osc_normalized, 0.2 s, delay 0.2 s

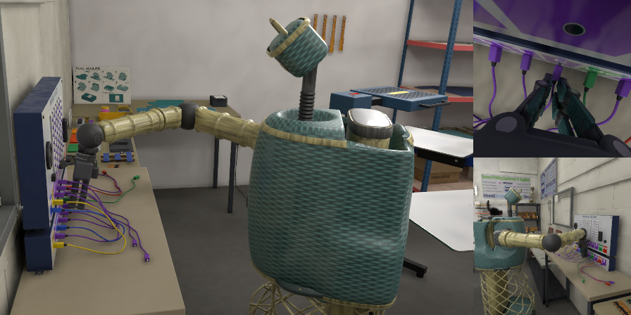R 774 -5 55, 14 19 -97, 39 -91 -12, 12. Base. Camera 46 1353 694, 14 -94 -30, -99 -16 5

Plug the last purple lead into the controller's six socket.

[0.000, 0.000, 0.000, 0.000, 0.000, 0.000, 1.00, 0.000, 0.000, 0.000]
